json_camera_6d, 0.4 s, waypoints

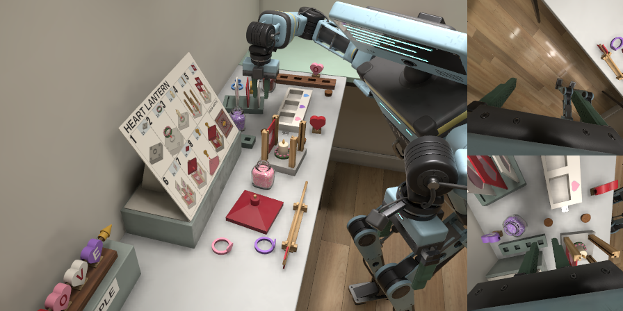R 91 -206 1430, 4 79 61, 95 15 -26, 27. L 300 180 766, 3 79 61, -22 -59 77, 110. Base. Camera 889, -3 -79 -61
{"right": {"position": [0.091, -0.206, 1.430], "rotation": [0.295, -0.594, 0.749, 0.955, 0.150, -0.256], "gripper": 0.027}, "left": {"position": [0.300, 0.180, 0.766], "rotation": [-0.974, 0.160, -0.158, -0.223, -0.594, 0.773], "gripper": 0.110}, "base": [0.000, 0.000, 0.000]}

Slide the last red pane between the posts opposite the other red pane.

{"right": {"position": [0.062, -0.291, 1.567], "rotation": [0.145, -0.611, 0.778, 0.989, 0.058, -0.138], "gripper": 0.027}, "left": {"position": [0.300, 0.179, 0.766], "rotation": [-0.974, 0.159, -0.158, -0.223, -0.594, 0.773], "gripper": 0.110}, "base": [0.000, 0.000, 0.000]}
